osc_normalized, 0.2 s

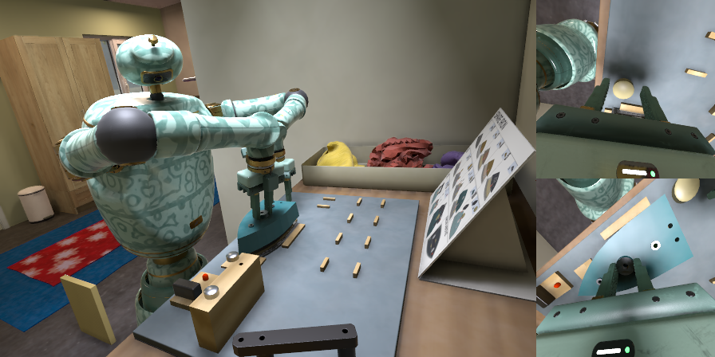R 441 -49 903, -16 6 -99, 38 93 0, 29. L 396 133 862, 0 0 -100, 100 -1 0, 54. Base. Camera 824 -659 1226, -48 82 -31, 88 46 -13

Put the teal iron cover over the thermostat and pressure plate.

[0.004, 0.002, -0.020, 0.000, 0.000, 0.000, 0.63, 0.000, 0.000, 0.000, 0.000, 0.000, 0.000, 0.01, 0.000, 0.000, 0.000]
